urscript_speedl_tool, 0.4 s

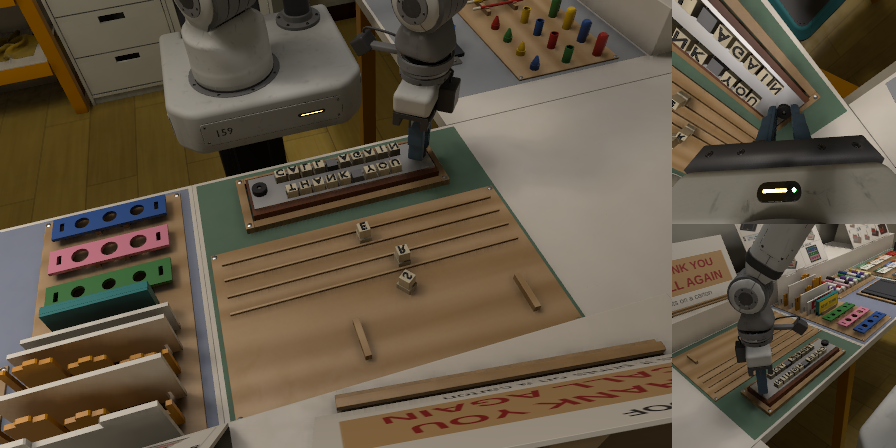R 89 506 584, 0 100 0, 39 0 92, 19. Camera 1349, -5 75 66, 100 6 0

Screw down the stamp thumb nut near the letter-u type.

speedl(in_tool([0.000, 0.000, 0.000, 0.00, 0.00, -0.17]), a=5)
rq_move(175)
